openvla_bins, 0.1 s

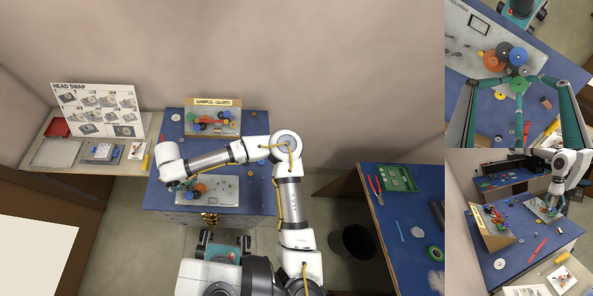R -179 162 882, 0 47 88, -100 -4 2, 40, tips 0 -25 199, 22 14 199, -24 14 199. Base. Camera 906, 0 -47 -88

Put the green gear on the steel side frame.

128 128 128 128 128 128 61 128 127 128 128 128 128 127 129 128 128 128 128
